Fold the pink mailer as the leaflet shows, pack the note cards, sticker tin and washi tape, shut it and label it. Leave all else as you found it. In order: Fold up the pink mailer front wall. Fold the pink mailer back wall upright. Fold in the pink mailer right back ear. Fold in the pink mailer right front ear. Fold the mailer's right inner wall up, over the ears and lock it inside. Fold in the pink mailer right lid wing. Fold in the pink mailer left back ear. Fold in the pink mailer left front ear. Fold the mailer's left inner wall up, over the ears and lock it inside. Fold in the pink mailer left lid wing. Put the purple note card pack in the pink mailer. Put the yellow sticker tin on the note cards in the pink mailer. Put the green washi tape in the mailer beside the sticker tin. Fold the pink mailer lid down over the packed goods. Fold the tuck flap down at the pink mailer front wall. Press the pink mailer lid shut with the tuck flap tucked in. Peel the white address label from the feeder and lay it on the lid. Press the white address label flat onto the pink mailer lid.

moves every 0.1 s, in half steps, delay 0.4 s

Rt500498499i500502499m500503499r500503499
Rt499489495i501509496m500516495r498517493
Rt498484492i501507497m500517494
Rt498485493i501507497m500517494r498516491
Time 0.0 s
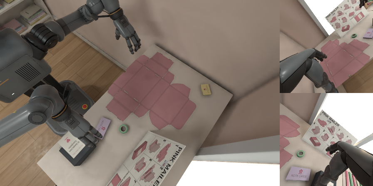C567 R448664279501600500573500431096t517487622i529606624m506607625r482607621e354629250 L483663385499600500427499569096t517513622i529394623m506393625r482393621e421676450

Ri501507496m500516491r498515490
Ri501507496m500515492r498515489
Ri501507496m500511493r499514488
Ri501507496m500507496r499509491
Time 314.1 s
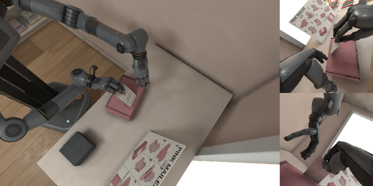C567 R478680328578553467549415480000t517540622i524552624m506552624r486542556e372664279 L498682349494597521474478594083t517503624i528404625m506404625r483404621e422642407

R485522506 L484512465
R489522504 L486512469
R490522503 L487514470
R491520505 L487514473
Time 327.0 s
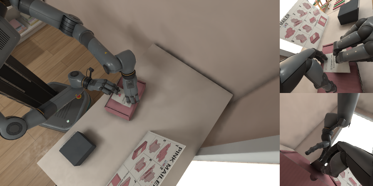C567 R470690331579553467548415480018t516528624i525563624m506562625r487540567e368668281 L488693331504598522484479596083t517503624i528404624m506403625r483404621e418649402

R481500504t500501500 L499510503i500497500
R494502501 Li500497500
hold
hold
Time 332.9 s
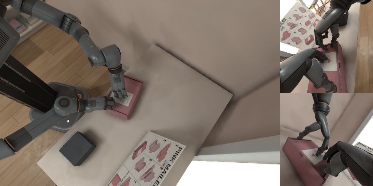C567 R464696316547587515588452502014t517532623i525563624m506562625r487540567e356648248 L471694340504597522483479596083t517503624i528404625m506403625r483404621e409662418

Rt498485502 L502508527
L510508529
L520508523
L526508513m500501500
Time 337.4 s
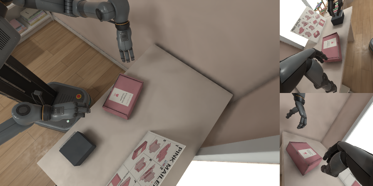C567 R438675302546588514588453503019t517529624i525565624m506564625r487540567e331625233 L481669379504597523484478596083t517503624i528404625m506403625r483404621e411652437

Rt500484500i501514500m500514500
Ri501509500
hold
hold
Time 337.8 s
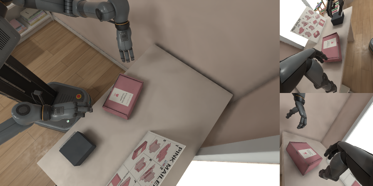C567 R438675302546588514588453503059t517509624i527585625m506585625r487540567e331625233 L481669379503597523484478596083t517503624i528404625m506403625r483404621e411652437

hold
hold
hold
hold
R500498500
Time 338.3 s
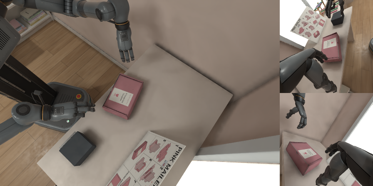C567 R438675302546588514588453503083t517496624i528597625m506596625r487540567e331625233 L481669379503597523484478596083t517503624i528404625m506403625r483404621e411652437

hold
hold
hold
hold
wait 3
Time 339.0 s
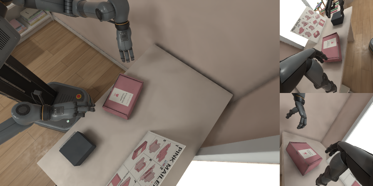C567 R438675302546588514588453503083t517496624i528597625m506596625r487540567e331624233 L481669379503597523484478596083t517503624i528404625m506403625r483404621e411652437

hold
hold
hold
hold
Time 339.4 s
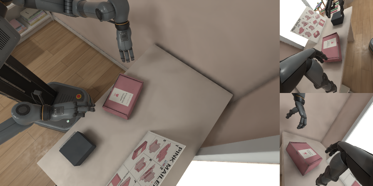C567 R438675302546588514588453503083t517496624i528597625m506596625r487540567e331624233 L481669379503597523484478596083t517503624i528404625m506403625r483404621e411652437

hold
hold
hold
hold
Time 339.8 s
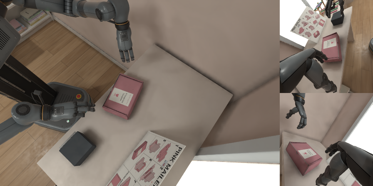C567 R438675302546588514588453503083t517496624i528597625m506596625r487540567e331624233 L481669379503597523484478596083t517503624i528404625m506403625r483404621e411652437

done
